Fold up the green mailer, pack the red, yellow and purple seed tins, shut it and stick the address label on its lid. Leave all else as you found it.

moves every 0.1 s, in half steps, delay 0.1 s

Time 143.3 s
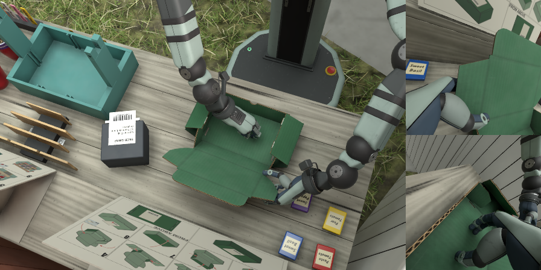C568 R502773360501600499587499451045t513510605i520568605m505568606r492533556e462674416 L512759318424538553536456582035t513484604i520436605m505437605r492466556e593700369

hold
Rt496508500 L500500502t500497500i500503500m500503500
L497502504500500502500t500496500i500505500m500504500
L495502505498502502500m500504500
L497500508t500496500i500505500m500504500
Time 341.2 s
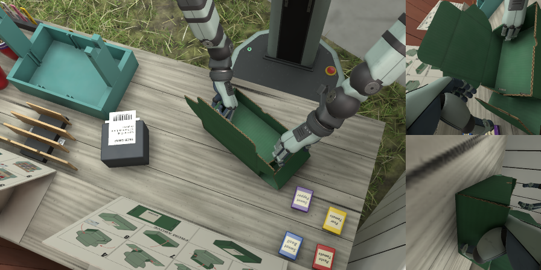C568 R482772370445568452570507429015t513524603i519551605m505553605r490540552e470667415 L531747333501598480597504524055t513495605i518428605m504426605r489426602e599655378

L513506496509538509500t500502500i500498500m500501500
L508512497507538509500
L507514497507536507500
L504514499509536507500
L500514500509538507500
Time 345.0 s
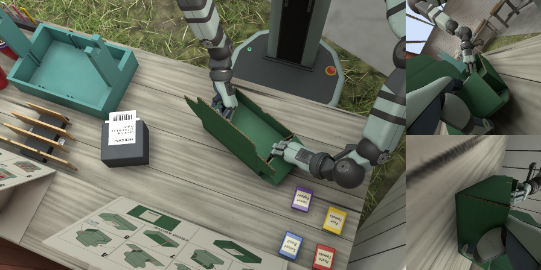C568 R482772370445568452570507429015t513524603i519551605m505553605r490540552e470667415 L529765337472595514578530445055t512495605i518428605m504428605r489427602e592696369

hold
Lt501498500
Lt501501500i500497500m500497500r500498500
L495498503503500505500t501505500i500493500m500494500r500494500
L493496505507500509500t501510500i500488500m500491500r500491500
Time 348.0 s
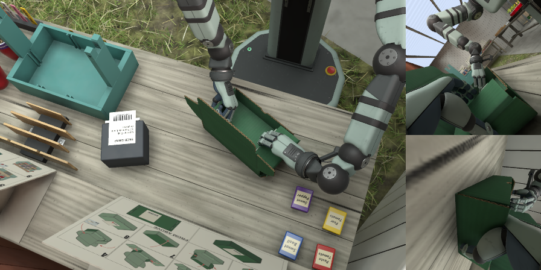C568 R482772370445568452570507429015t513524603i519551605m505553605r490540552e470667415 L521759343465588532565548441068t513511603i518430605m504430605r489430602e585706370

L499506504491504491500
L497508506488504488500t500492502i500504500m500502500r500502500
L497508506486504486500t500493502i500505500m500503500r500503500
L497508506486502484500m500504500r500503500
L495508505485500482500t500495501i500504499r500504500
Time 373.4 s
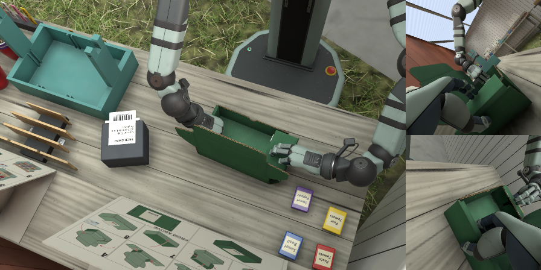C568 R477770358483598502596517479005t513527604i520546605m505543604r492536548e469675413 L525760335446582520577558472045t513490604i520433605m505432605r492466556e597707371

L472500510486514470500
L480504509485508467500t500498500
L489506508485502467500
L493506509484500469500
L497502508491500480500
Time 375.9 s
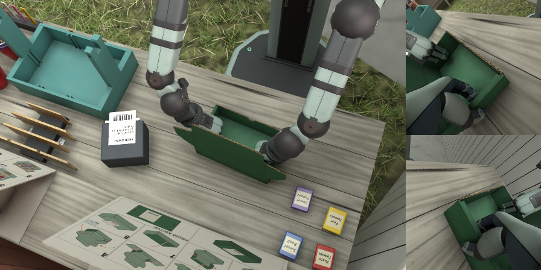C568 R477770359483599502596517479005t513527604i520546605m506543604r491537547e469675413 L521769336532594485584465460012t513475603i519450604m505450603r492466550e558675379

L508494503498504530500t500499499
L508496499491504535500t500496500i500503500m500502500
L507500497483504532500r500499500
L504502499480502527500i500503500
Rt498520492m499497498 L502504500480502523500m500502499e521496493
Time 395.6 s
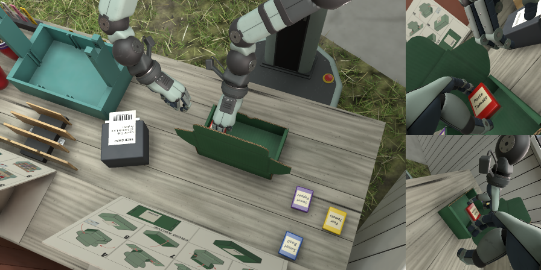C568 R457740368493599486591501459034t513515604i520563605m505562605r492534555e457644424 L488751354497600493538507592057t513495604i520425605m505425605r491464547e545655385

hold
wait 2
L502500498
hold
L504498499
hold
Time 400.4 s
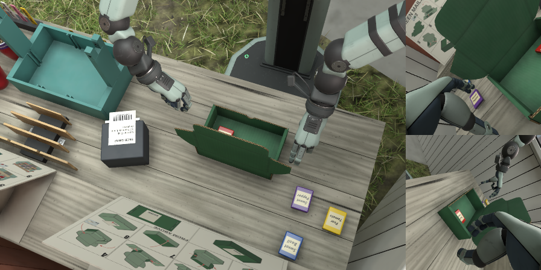C568 R457740368493599486591501459034t513515604i520563605m505562605r492534555e456644424 L539749338498600495539505592081t512508604i520413605m505413605r492466555e598652371

L570510425502500498500
L550516410502500498500e533536493
L531520401e505542481
L518522402502500498500
L510520406
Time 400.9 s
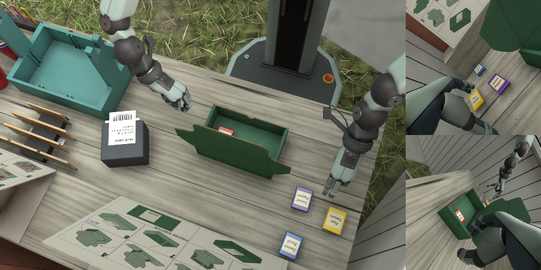C568 R457740368493599486591501459034t513515604i520563605m505562605r492534555e456644424 L556753316499600498540502592081t512508604i520413605m505413605r492466555e613661370

L506516416500502500500
L505514428500502500500
L503510452
L501502480500500500500
hold
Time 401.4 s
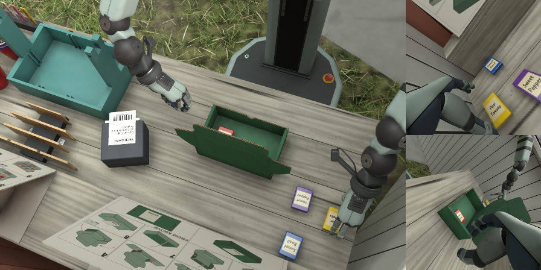C568 R457740367493599486591501459034t513515604i520563605m505562605r492534555e456644424 L558758295500600500541500591081t512508604i520413605m505413605r492466555e604669364

hold
hold
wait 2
L499500504
hold
hold
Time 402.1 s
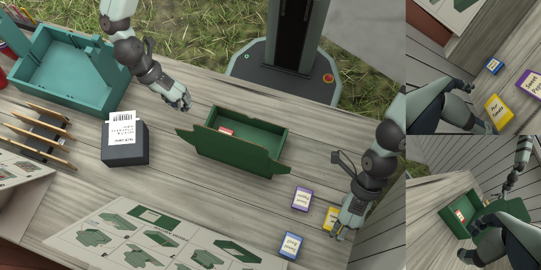C568 R457740368493599486591501459034t513515604i520563605m505562605r492534555e456644424 L558758294500600500541500591081t512508604i520413605m505413605r492466555e603669364

L500498502
hold
L500502502
L500522502
L500544502
L502552502
L502548502
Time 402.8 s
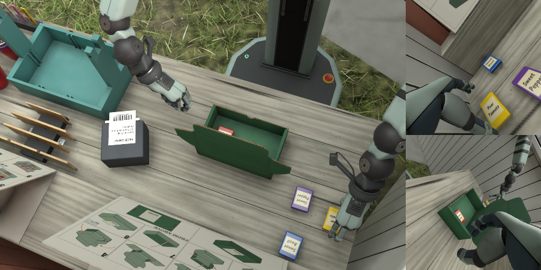C568 R457740368493599486591501459034t513515604i520563605m505562605r492534555e456644424 L558763294500600500540500591081t512508604i520413605m505413605r492466555e602672363

L502540502
L499530504
L499514504
L500502502
hold
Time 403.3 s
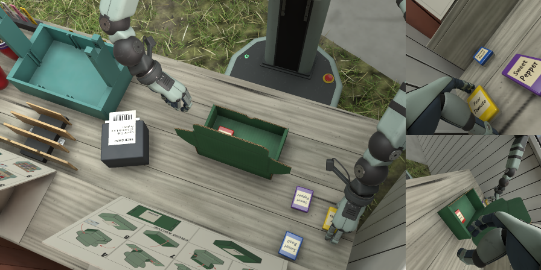C568 R457740368493599486591501459034t513515604i520563605m505562605r492534555e456644424 L558773295500600500541500591081t512508604i520413605m505413605r492466555e600679361

hold
Lt500497500i500501500m500502500
Lt500494500i500504500m500505500
Lt500494500i500504500
Lt500495500i500505500m500505500
Lt500494500i500505500m500505500
Lt500494500i500505500m500505500
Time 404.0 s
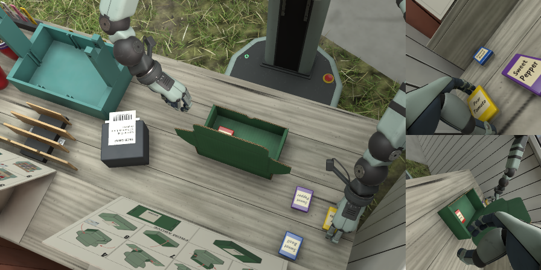C568 R457740368493599486591501459034t513515604i520563605m505562605r492534555e456644424 L558773295500600500541500591072t513502604i520418605m505417605r492466555e600679361

Lt500494500i500505500m500505500
Lt500494500i500505500m500505500
Lt500494500i500505500m500505500
Lt500498500i500501500m500501500
Lt500491500i500503500m500503500
Lt501484499i500506500m500506499r500500498
L500494502t501480499i499509500m500508499
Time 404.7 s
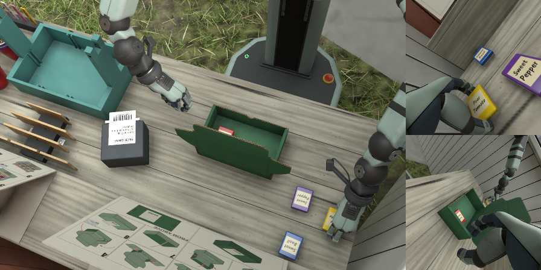C568 R457740368493599486591501459034t513515604i520563605m505562605r492534555e456644424 L558773295500600500541500591059t512496604i520424605m505424605r492466555e600679361

L500468502m500509499r500500497
L499442508t501481498i499511500m500510499
L493428531r500500498
L486430557r500500498e525448520
L479444576
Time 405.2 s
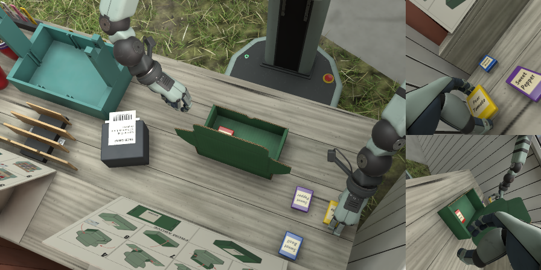C568 R457740367493599486591501459034t513515604i520563605m505562605r492534555e456644424 L557763297500600500541500591057t513494604i520424605m505424605r492466552e603671364

L475460587r500500498
L470472593
L468478594502498500500r500500498
L464480594
L458480591
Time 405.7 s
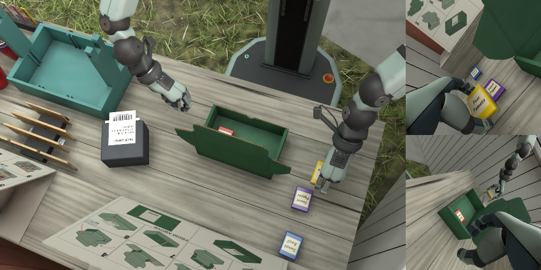C568 R457740368493599486591501459034t513515604i520563605m505562605r492534555e456644424 L550752320499600500540501592057t513494604i520425605m505424605r492466549e608659369

L445484583r500499499
L431488571e426480497
L417494555e408490495
L407500541500498498500e397496497
L404504532r500499499
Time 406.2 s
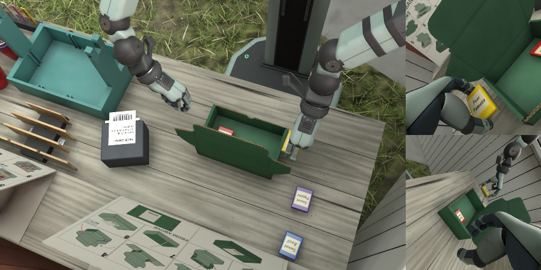C568 R457740368493599486591501459034t513515604i520563605m505562605r492534555e456644424 L531749341500600500540500592057t513494604i520425605m505424605r492465548e592652370

L405504528
L409506527
L418506522500500502500
L428506520
L443504516
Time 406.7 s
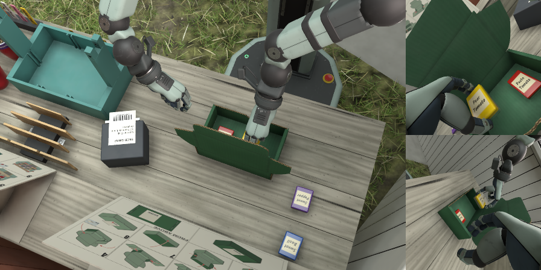C568 R457740368493599486591501459034t513515604i520563605m505562605r492534555e457644424 L508751347500600500539500592057t513494604i520425605m505424605r492464547e566654373

L468502509
hold
L502498502
hold
L502502500
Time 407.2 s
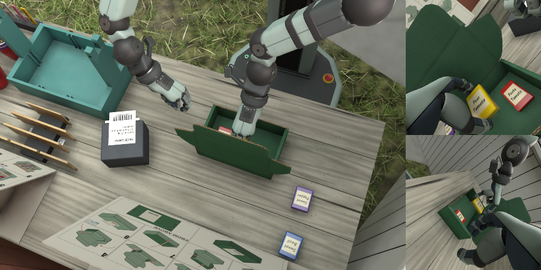C568 R457740368493599486591501459034t513515604i520563605m505562605r492534555e457644424 L500751349500600500539500592057t513494604i520425605m505424605r492464547e558656375

L502522500
L504544503
L504554503
L504558503
L502552502
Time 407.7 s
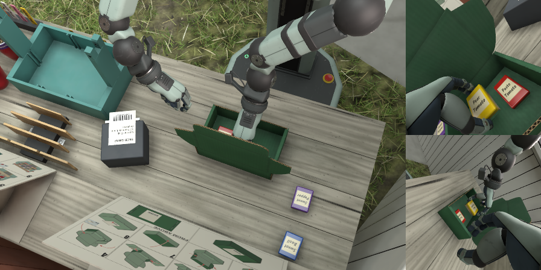C568 R457740368493599486591501459034t513515604i520563605m505562605r492534555e456644424 L500761349500600500539500592057t513494604i520425605m505424605r492464547e556662373

L502544500
L504536501500498500500
L502526502
L502514502e501518494
hold
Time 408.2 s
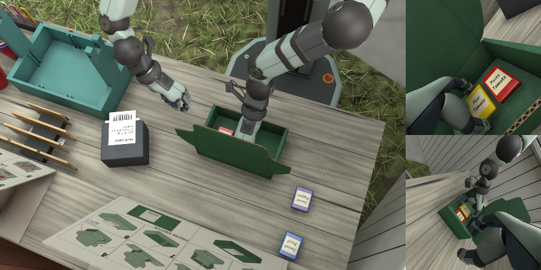C568 R457740368493599486591501459034t513515604i520563605m505562605r492534555e457644424 L500772350500600500538500592057t513494604i520425605m505424605r492464547e552670372

hold
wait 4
L504498501
hold
hold
hold
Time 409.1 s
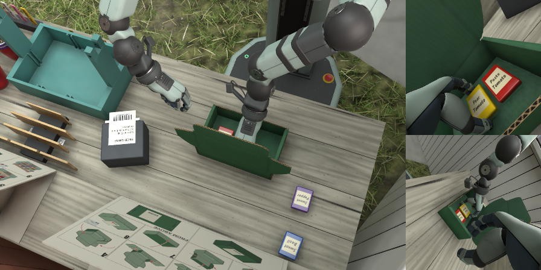C568 R457740368493599486591501459034t513515604i520563605m505562605r492534555e457644424 L501772349500600500538500592057t513494604i520425605m505424605r492464547e553671371

Lt500490500i500505500m500505500
Lt500501500i500501500m500501500
Li500499500m500499500
hold
Lt500499500i500498500m500498500
Lt500501500
Lt500505500i500495500m500495500
Lt500510500i500493500m500492500r500501504
Lt500511500i500491500m500490500
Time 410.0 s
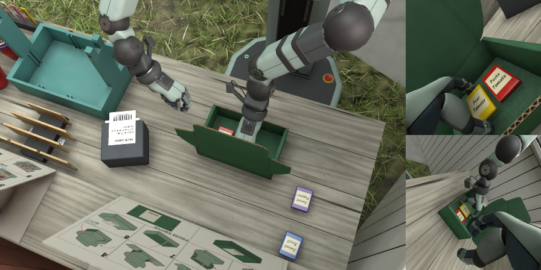C568 R457740368493599486591501459034t513515604i520563605m505562605r492534555e457644424 L501772349500600500538500592066t512499604i520420605m505420605r492464547e553671371

Lr500501504
Li500498500m500497500r500501505
Lm500501500
L502496500r500500504
Lr500500502
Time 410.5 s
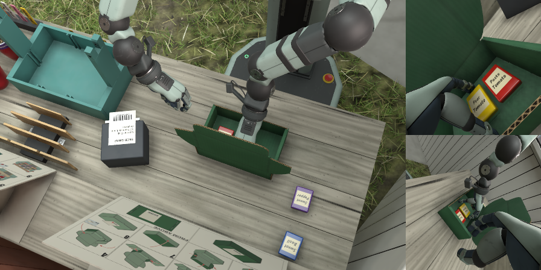C568 R457740368493599486591501459034t513515604i520563605m505562605r492534555e457644424 L501772349500600500538500592081t512508604i520413605m505413605r492466554e553671371

L502482502
L502454502
L508428501
L518414499
L540420492500498500500
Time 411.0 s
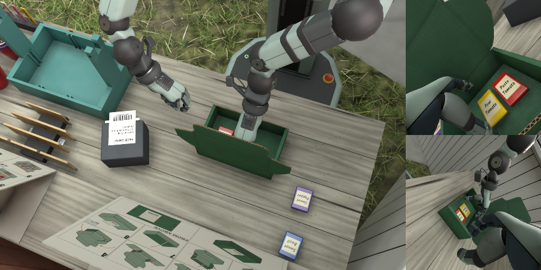C568 R457740368493599486591501459034t513515604i520563605m505562605r492534555e457644424 L501763349500600500538500592081t512508604i520413605m505413605r492466556e556664372

L567442484
L588464481
L598482478500498500500e593484483
L599492476
L599496472500498500500
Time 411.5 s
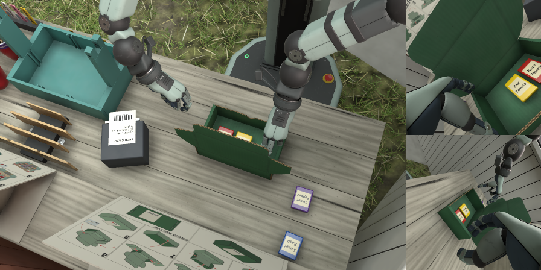C568 R457740368493599486591501459034t513515604i520563605m505562605r492534555e456644424 L522749344500600499536501593081t512508604i520413605m505413605r492466556e575652372

R502498502 L594500465
L588504454500498500500
L566512439
L530520421500498500500
L501526413
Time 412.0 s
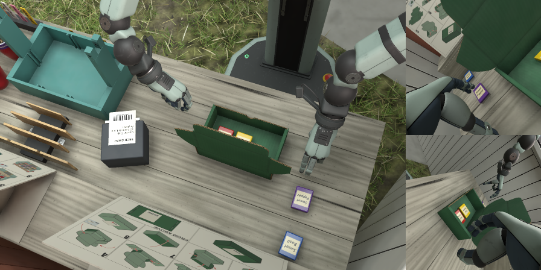C568 R458740368493599486591501459034t513515604i520563605m505562605r492534555e456644424 L543751331499600500535500594081t512508604i520413605m505413605r492466556e600654370

L486526415
L480522426
L483518439e468536481
L488512458e478530487
L497504481e487516492
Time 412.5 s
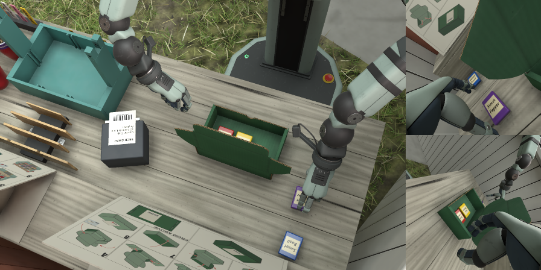C568 R457740368493599486591501459034t513515604i520563605m505562605r492534555e457644424 L539757310500600500535500594081t512508604i520413605m505413605r492466556e594663365

Le494506497
hold
hold
hold
L500524502
L500546502
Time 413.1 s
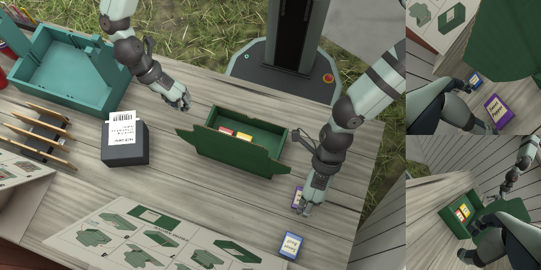C568 R457740368493599486591501459034t513515604i520563605m505562605r492534555e457644424 L539758309500600500535500594081t512508604i520413605m505413605r492466556e593665364

L502554502
L500548500
L500540502
L500530502
L502516502
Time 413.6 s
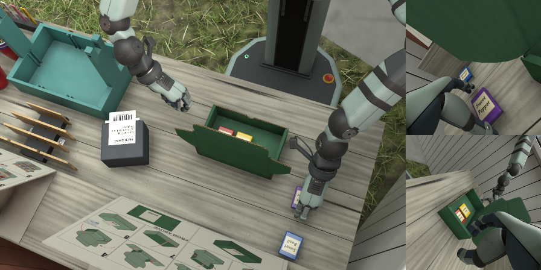C568 R457740368493599486591501459034t513515604i520563605m505562605r492534555e457644424 L539770309500600500535500594081t512508604i520413605m505413605r492466556e589673362

L502504502
hold
hold
Lt500496501i500501500m500502500
Lt500493501i500504500m500505500
Li500504500
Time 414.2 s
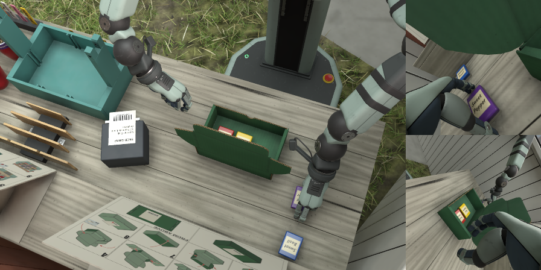C568 R457740368493599486591501459034t513515604i520563605m505562605r492534555e457644424 L539773309500600500535500594081t512508604i520414605m505414605r492466556e589675361

Li500505500m500505500
Lt500497500i500505500m500505500
Lt500497500i500505500m500505500
Li500505500m500505500
Lt500497500i500505500m500505500
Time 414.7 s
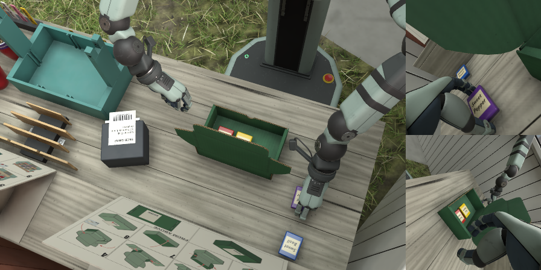C568 R457740368493599486591501459034t513515604i520563605m505562605r492534555e457644424 L539773309500600500535500594065t513499605i520422605m505422605r492466556e589675361

Li500505500m500505500
Lt500498500i500505500m500505500
Lt500501500i500501500m500501500
Lt500494500i500502500m500502499r500500499
Lt501486500i499505500m500505499r500500497
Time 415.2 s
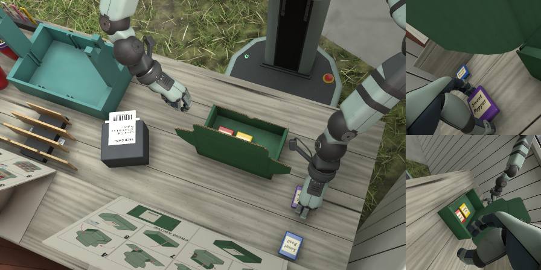C568 R457740368493599486591501459034t513515604i520563605m505562605r492534555e457644424 L539773309500600500535500594060t513500605i520427605m505427605r492466556e589675361

Lt501481500i499507500m500507499
L500492502i499508500
L502466502t500482499i500510500m500509499r500500498
L503438508t500483499r500500498
L508422529r500500498e528448516
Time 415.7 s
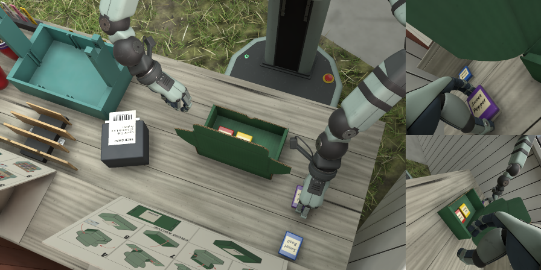C568 R457740367493599486591501459034t513515604i520563605m505562605r492534555e457644424 L539768309499600500535500594057t513496605i520427605m505427605r492466552e590673362

L514422555500502500500r500500498e539444522
L521438578e543448526
L521456594500502498500t501482499r500500498e537456526
L504466598e515464520
L480472594500502500500e484464516
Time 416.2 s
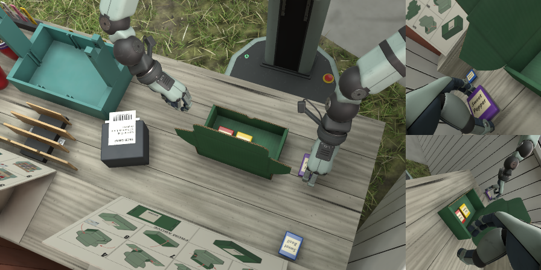C568 R457740368493599486591501459034t513515604i520563605m505562605r492534555e457644424 L543752327500600499536501593057t512497605i520427605m506427605r492466549e600658368

L445484575502502500500r500499499e440472507
L416494552502502498500e407486500
L404504534
L408508523500502500500
L419510516t502482499r499499499
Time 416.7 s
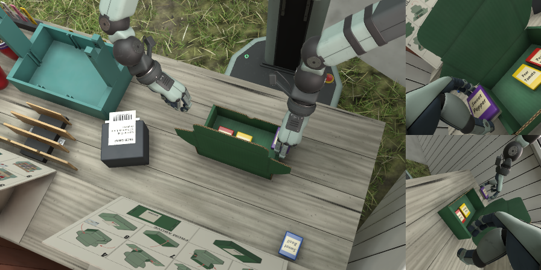C568 R457740368493599486591501459034t513515604i520563605m505562605r492534555e457644424 L524750343500600500537500593057t512497605i520427605m506427605r492465548e584652370

L435510513500502500500
L465504507
hold
L502498500500500502500
hold
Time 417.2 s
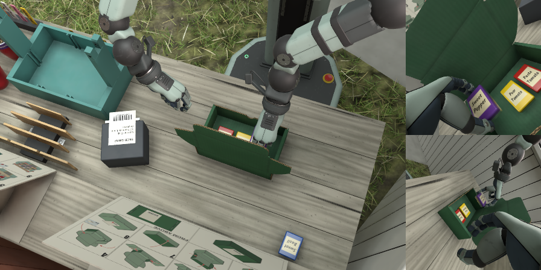C568 R457740368493599486591501459034t513515604i520563605m505562605r492534555e457644424 L513751344500600500538500592057t513497605i520427605m506427605r491464547e570655371

L502502500
L504522501
L504544501
L504556501
L502556502
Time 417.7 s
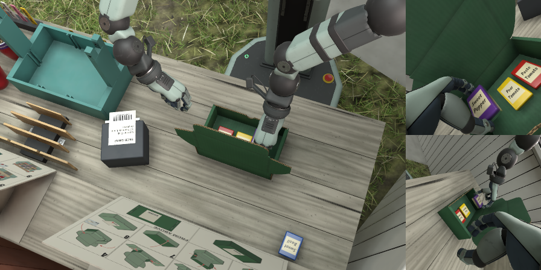C568 R457740368493599486591501459034t513515604i520563605m505562605r492534555e457644424 L513756344500600500538500592057t513497605i520427605m506427605r491464547e569658370

L502552502
L502546502
L502536502e494534489
L502526502e497526492
L502512500e499516496
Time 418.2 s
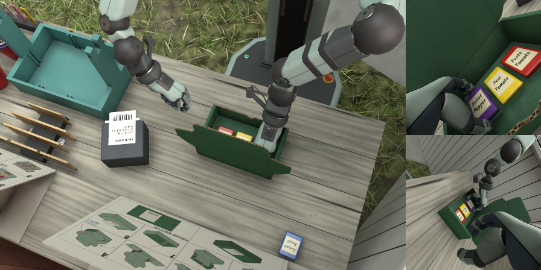C568 R457740368493599486591501459034t513515604i520563605m505562605r492534555e457644424 L513771344500600500538500592057t513497605i520427605m506427605r491464547e565668367

hold
L502498502
hold
Lt500487500i499507500m500507500
Lt500496500i500502500m500502500
Lt500501500i500499500m500499500
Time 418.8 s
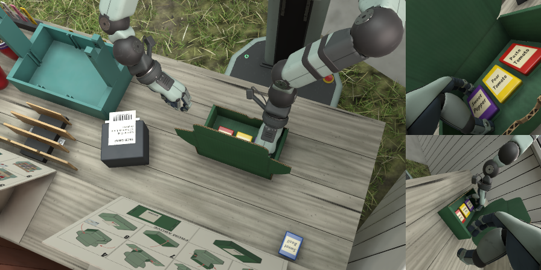C568 R457740368493599486591501459034t513515604i520563605m505562605r492534555e457644424 L513772344500600500538500592057t513497605i520427605m506427605r491464547e565670366

L502496500
Li500499500m500499500
L502498502t500501500i500499500m500499500
Lt500503500i500497500m500497500
Lt500507500i500492500m500492500r500501502
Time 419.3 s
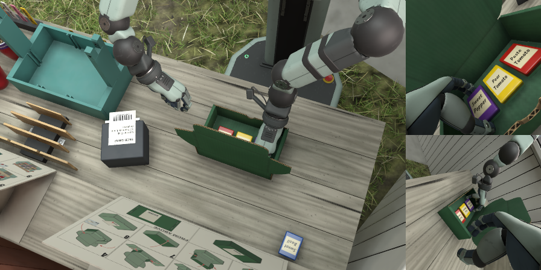C568 R457740368493599486591501459034t513515604i520563605m505562605r492534555e457644424 L513772344500600500538500592061t513499605i520425605m506425605r491464547e565669366

Lt500506500r500501504
Lt500502500r500501504
Lr501501505
Lr501501504
L502496500r500501504
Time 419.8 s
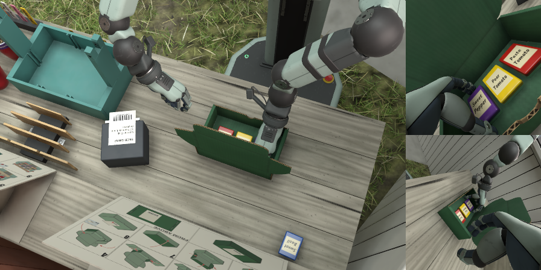C568 R457740368493599486591501459034t513515604i520563605m505562605r492534555e457644424 L513772344500600500538500592075t513505605i520418606m506418605r491465551e565669366

L502488502r500500502
L501478504
L501472504
L503468505
L503464505500508500500
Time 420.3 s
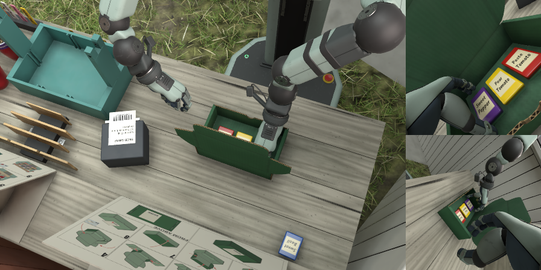C568 R457740368493599486591501459034t513515604i520563605m505562605r492534555e457644424 L513768344500600500538500592074t513504605i520418606m506418605r492466555e566666367

L503462505500516500500
L506462503500524500500
L508460503500530500500
L510460503500532500500
L512462502500532500500
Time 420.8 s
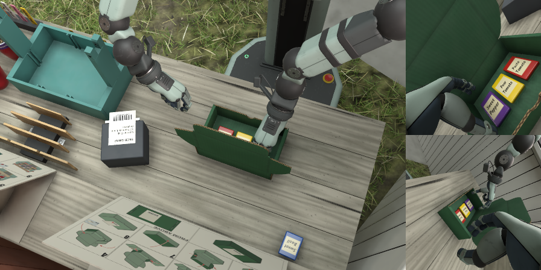C568 R457740368493599486591501459034t513515604i520563605m505562605r492534555e457644424 L514758345500600500554500584074t513504605i520418606m506418605r492466555e574658368

L512462500500532500500
L512464502500530500500
L508478501500518502500
hold
hold
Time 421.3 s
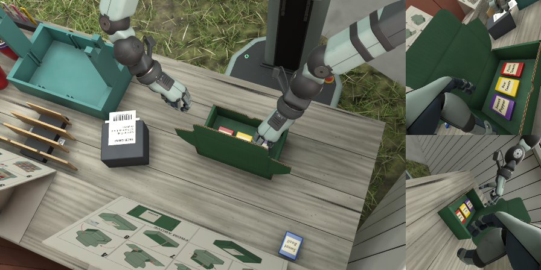C568 R457740368493599486591501459034t513515604i520563605m505562605r492534555e457644424 L517749345500600499574501568074t513504605i520418606m506418605r492466555e587653370

hold
hold
R502494502e498498498 L502494502e501500496
R502480502e498484498 L502480502e501486496
R502464502e498470498 L502464502e500470498
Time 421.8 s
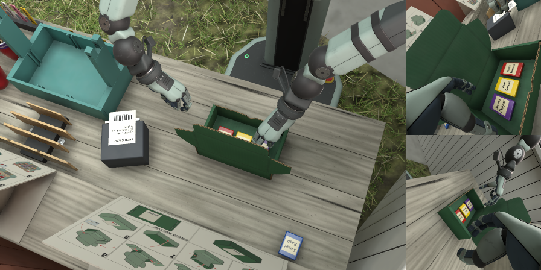C568 R457740368493599486591501459034t513515604i520563605m505562605r492534555e457644424 L517749345499600500574501568074t513504605i520418606m506418605r492466555e587653369

R502456502e498462498 L502456502e498462500
R502458502e498464498 L502458502e498462498
R502468502e497472495 L502468502e496470497
Re497488495 Le496486497
hold
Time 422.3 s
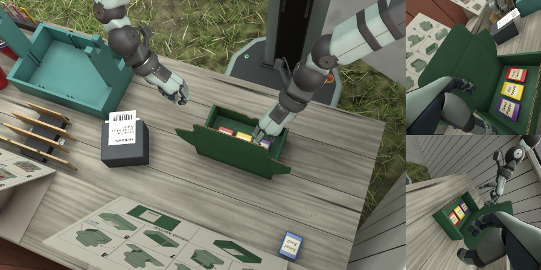C568 R457729368493599486591501459034t513515604i520563605m505562605r492534555e457634424 L517739345499600500574501568074t513504605i520418606m506418605r492466555e587643369

hold
L500496502
R502496502
Rt500498500i500502500m500503500 L502496502498504500500t500499500i500501500m500502500
Ri500503500 L508492499496520501500t500495500i500505500m500505500
